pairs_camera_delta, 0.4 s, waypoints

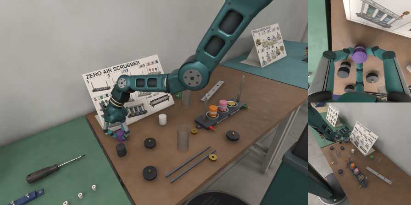R -150 140 738, 8 84 54, 95 -23 22, 34, tips 0 -25 152, 22 13 152, -21 12 152. Base. Camera 1336, -8 -84 -53

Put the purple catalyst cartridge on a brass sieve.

position x=+0 y=-5 z=-3 grip=-15 thumb thumb_x=+0 thumb_y=+7 thumb_z=-3 index index_x=-8 index_y=-5 index_z=-4 middle middle_x=+10 middle_y=-5 middle_z=-4 | base forward=+0 left=+0 turn_left=+0.0
